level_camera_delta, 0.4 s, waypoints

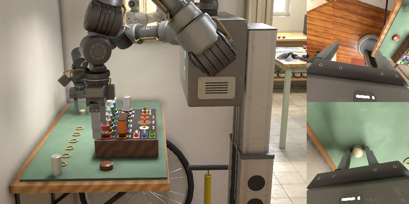R -367 617 1930, 0 100 0, 100 0 0, 43. L -151 370 1022, 0 100 0, -1 0 100, 110. Base. Camera 644, 0 29 96, 100 2 0

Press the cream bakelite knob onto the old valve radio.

R500500500500500500475 L500500500 B500500500
